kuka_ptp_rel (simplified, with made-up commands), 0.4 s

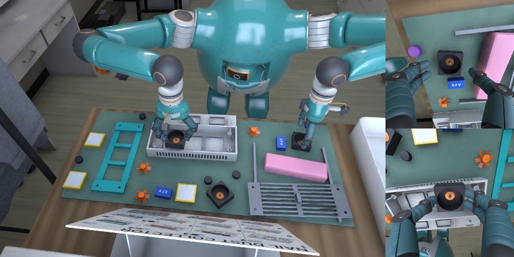R joints 118 77 -67 114 -76 96 -22, 472 -204 898, 1 0 -100, -4 -100 0, 49, tips 0 -33 145, 12 33 146, -12 33 146. L joints 141 82 -98 131 -73 78 66, 399 183 861, 0 -1 -100, 99 -16 0, 73, tips 0 46 146, 12 -44 147, -12 -44 147. Torso joints 324. Base. Camera 966 -76 1519, -64 -10 -76, -11 99 -3

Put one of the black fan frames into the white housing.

R: PTP_REL {A1 -3.92, A2 6.74, A3 -0.94, A4 8.58, A5 -1.21, A6 -4.85, A7 -2.50}
R: GRIP(34.0)
L: PTP_REL {A1 0.10, A2 0.04, A3 0.06, A4 -0.04, A5 0.10, A6 0.10, A7 -0.04}
L: GRIP(73.7)
